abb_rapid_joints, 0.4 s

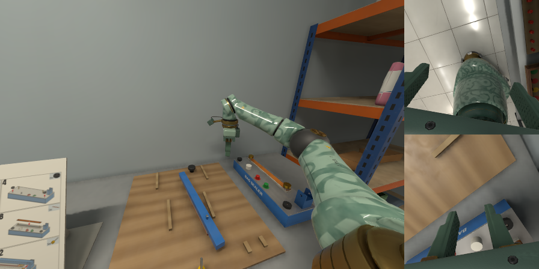R joints 123 73 -88 75 -140 135 96, 526 -548 133, 0 0 -100, 59 -81 0, 35. L joints 56 97 -29 144 141 -114 117, 331 350 63, -7 -1 -100, 49 -87 -3, 110. Torso joints 153. Base. Head -46 20. Camera 222 -67 423, 65 -67 -35, -72 -70 0
T_ROB_R: MoveAbsJ [123.4,72.9,-88.5,75.5,-140.2,135.0,96.3], vmax, fine, tool0;
T_ROB_R: g_MoveTo 35.5;
T_ROB_L: MoveAbsJ [56.1,96.9,-29.2,143.8,141.1,-113.9,117.2], vmax, fine, tool0;
T_ROB_L: g_MoveTo 110.0;
Set_torso [152.8];
Set_base [0.0,0.0,0.0];
Set_head [-45.8,20.3];

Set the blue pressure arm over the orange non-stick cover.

T_ROB_R: MoveAbsJ [125.4,71.0,-92.1,77.4,-135.7,131.8,85.9], vmax, fine, tool0;
Set_base [0.0,-0.1,0.0];
